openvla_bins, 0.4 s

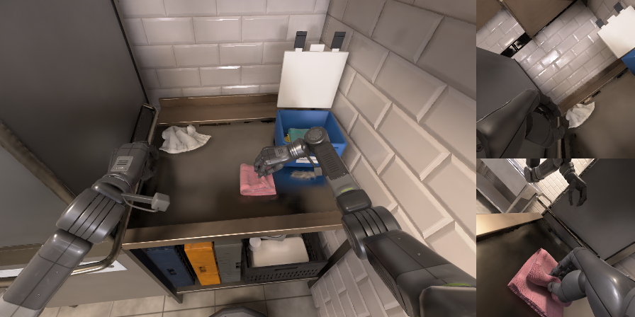R 84 56 747, -38 59 71, -92 -14 -38, 3, tips 14 35 125, 22 52 126, 0 53 127, -13 47 121, -28 48 109. L -224 11 544, -1 11 99, 1 99 -11, 19, tips 15 -30 124, 21 -64 125, 4 -64 125, -13 -64 122, -28 -65 109. Base. Head -6 46. Camera 1475, 0 -70 -72

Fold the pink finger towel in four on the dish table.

129 130 130 128 128 128 0 128 126 129 128 130 129 128 129 128 128 129 128 128 129 128 128 128 128 128 128 128 50 128 128 128 128 128 128 128 128 128 128 128 128 128 128 128 128 128 128 128 128
